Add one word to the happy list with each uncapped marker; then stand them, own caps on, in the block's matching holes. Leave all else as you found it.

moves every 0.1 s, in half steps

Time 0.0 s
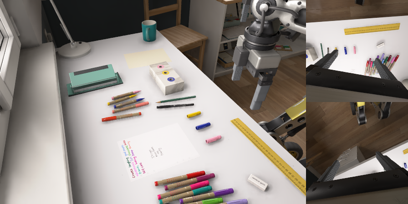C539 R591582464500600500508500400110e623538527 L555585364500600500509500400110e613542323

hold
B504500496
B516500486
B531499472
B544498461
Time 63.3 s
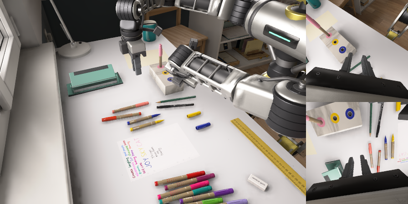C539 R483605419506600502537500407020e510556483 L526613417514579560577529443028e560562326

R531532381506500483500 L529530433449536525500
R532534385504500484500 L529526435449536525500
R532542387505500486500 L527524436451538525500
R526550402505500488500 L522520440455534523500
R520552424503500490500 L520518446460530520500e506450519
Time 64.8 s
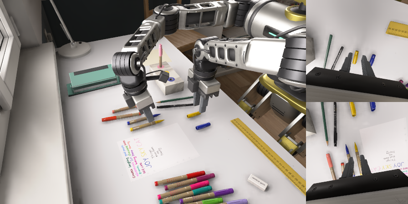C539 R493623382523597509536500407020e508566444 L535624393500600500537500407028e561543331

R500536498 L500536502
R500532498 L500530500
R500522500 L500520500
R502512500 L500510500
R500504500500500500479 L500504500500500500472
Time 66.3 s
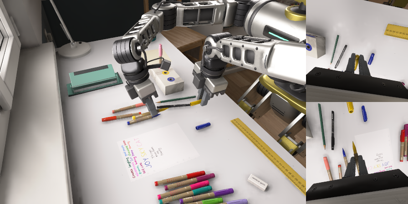C539 R497614380530595490536479409010e507565451 L537614393492598520536522409012e568542321

R542424480442500476500 L517426488558500520500e593526385
R544422479440500476500 L517424488560500522500
R544422481440500476500e503528571 L518424486560502524500
R544424483442500476500e506530561 L516424486558502522500
R545436489452500481500e508532553 L504436484548500517500
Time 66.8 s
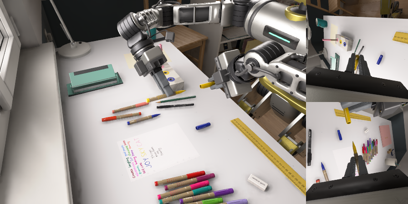C539 R510593375548567444525428435010e506571471 L541593389473569567525572435012e595553294

R543454496463500486500e508528539 L494454483537500512500
R530474503479498492500e507518529 L489474487521500508500
R516490504492498495500e503504512 L489490493
R506498501498500498500e501500506 L492498497502500500500
R502500500e500500500
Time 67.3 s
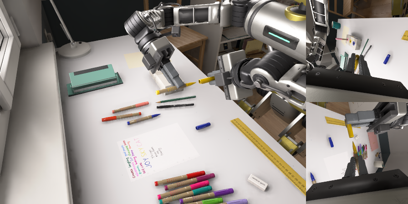C539 R515588375552556435521418446010e508574477 L539588386470558576521582446012e603560290

hold
hold
R502502500 L498500500
R504502502 L496498500
R508500503 L492498497
R512500505 L488500497
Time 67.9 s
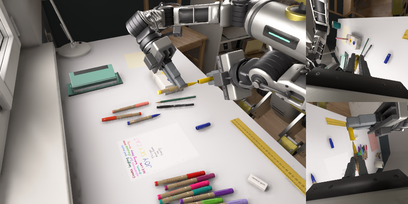C539 R517588376552556436521419446010e508575478 L538588386470558576521581446012e602560290

R514500505 L486500495
R514500505 L486500495
R512500505 L486500495
R512500505 L486500497
R514500505500498500500 L486500495500498500500
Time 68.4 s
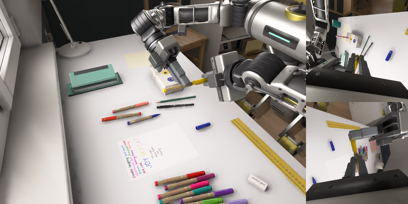C539 R520588377552556436521419446010e509575480 L534588385470558576521581446012e600561291

R514500505500496498500 L486500495500496502500
R515500506502496496500 L486500495498496502500
R521500506502494496500 L481500490498494504500
R525500507502492496500 L477500488500492504500
R527500507503490494500 L475498487500490504500
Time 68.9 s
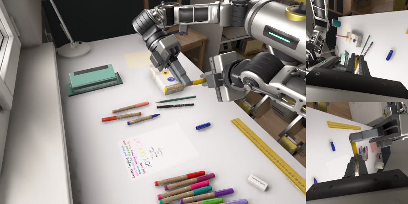C539 R520588378551557435521419445010e509575481 L534588385470558576521581446012e600561291

L473498485
L475498485
R522500502501492494500 L483498488500494504500
R516500500500494496500 L491498491500496502500
R508500497500496498500 L497500494500498500500
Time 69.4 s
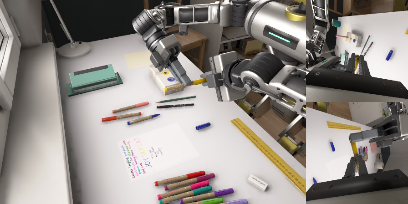C539 R521588378551556435521419446010e509575481 L534588385470558576522581446012e600561291

R500500496500498500500 L500500496
R498500498 L502500500500500500500
hold
R496500500
L504500500
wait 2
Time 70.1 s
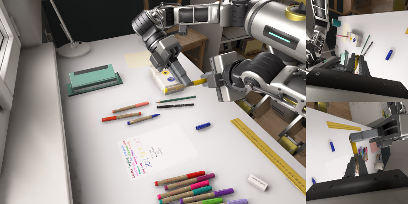C539 R521588377552556436521419446010e509575480 L534588384470558575522581446012e600561291

R500500500500500500500
hold
hold
hold
R500500500
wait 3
R500500500500500500513
hold
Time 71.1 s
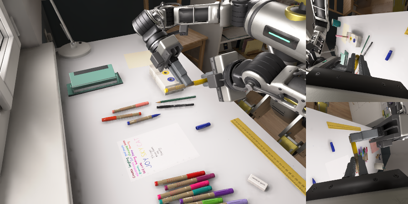C539 R521588377552556436521419446010e509575480 L534588384470558575522581446012e600561291

hold
hold
R500500500
R493496505
R485488512
R474482533504502504500
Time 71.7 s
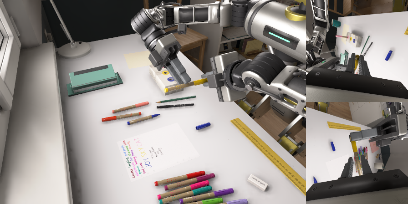C539 R519587378552556436521419446023e509575481 L534588384470558576522581446012e600561291

R468480557507504509500
R465488581515504514500 L497498506502498498500
R466504597524506523500 L495498514505498492500
R464512609529508529500 L488498533512494481500
R464516617531508529500e533468570 L482496556523490468500
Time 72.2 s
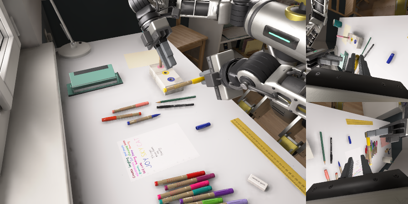C539 R510585401537574444531433432023e514569495 L533588388473557578529582450012e597561292

R463516621533508530500 L474496572530488459500
R463514621533508532500 L469494581535486453500
R463514621533508532500 L467492585537484452500
R461512623533510532500 L467490585535482451500
R461512623533510532500 L467490583535484451500e443524548
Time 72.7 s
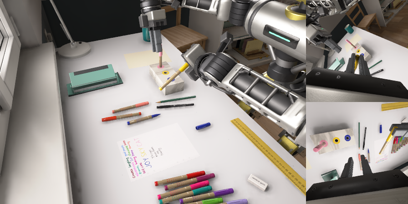C539 R500589434508594468539467414023e525564512 L525586410482539590568571482012e579567303

R463510621533508532500 L467490583537484452500e444528554
R466508609529508529500 L465492583537484452500
R472506592524506525500 L465492583535484449500
R481504562518504516500 L463490583535484449500e459554566
R491504531509502507500 L463492581535482451500e467562569
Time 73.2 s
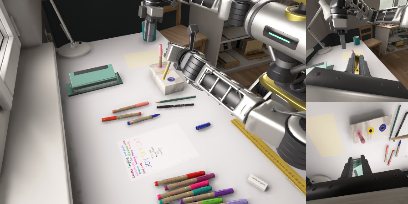C539 R492591461484598492537498407023e536564522 L515583433482515597594532513012e565578319

R495502510504500502500 L466498571533484457500
L472506559528488465500
R500500500 L482512538519492476500
L490512517509494489500
L497508506
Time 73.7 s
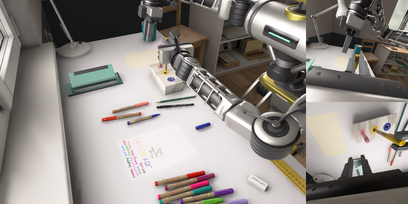C539 R491591462482598493537500407023e537564523 L509585446474500597597500526012e561589332

L500504502500500500500
hold
hold
L500502498500500498500
L498506498
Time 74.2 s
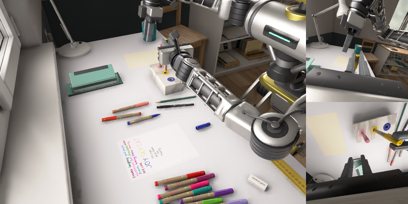C539 R491591462482598493537500407023e537564523 L509586446474500597597499526012e561590332

L500508500e502510502
L500508500e504514502
L500508500e504512502
L500510500e504510502
L500510500e504510500
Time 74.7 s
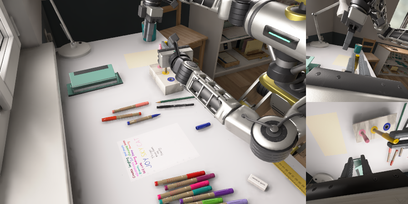C539 R491591462482598493537500407023e537564523 L508588446474500596596499526012e562593333

L500508500e502508502
L500504500e500502500
hold
hold
hold
L500506500
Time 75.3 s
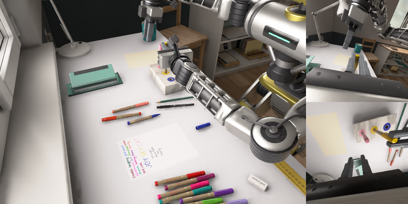C539 R491591462482598493537500407023e536564523 L508589446474500597597499526012e562594333

L500514500
L500524500
L500532500
L500528500
L500516500500500500516
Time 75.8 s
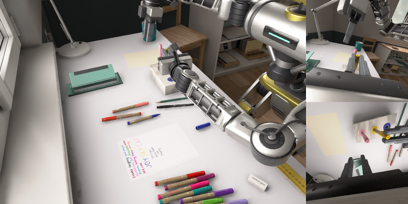C539 R491591462482598493537500407023e536564523 L508596446474500597597499526012e564599334

L500506500
hold
hold
hold
hold
